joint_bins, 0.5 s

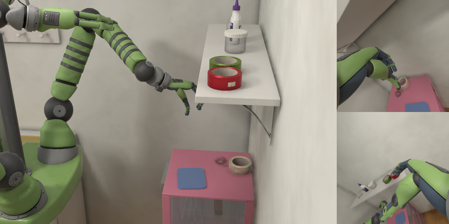R joints -57 -33 -10 98 -33 53 83, 376 -200 1694, 36 87 -34, 93 -37 4, 118, tips 15 -28 141, 23 110 144, 6 110 144. L joints 25 14 50 121 -103 53 102, 630 213 1259, 35 12 -93, -88 -30 -37, 37, tips 15 -15 147, 23 -67 144, 6 -67 144. Torso joints 586. Camera 740 -1302 1955, -12 90 -42, 99 13 -1

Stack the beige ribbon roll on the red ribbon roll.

128 128 128 128 128 128 128 255 128 128 128 128 128 128 128 128 128 128 179 102 106 83 150 155 79 128 128 128 128 128 128 128 128 128 128
